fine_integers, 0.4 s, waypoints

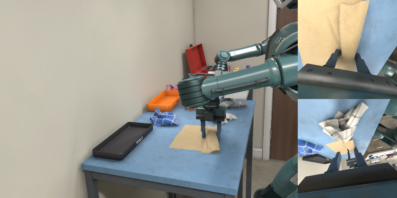R 370 -225 121, 0 67 -74, -100 1 1, 41. L 356 -2 17, 0 0 -100, -100 1 0, 49. Base. Camera 142 1076 499, 39 -88 -28, -92 -39 -7
37047,-22535,12135,-17889,18047,6920,4051,35577,-174,1682,-22055,22350,-23,4939,0,0,0

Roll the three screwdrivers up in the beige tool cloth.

37027,-21866,11963,-18120,18290,6650,4751,35532,-6,2579,-22099,22578,-345,5765,-2,4,1
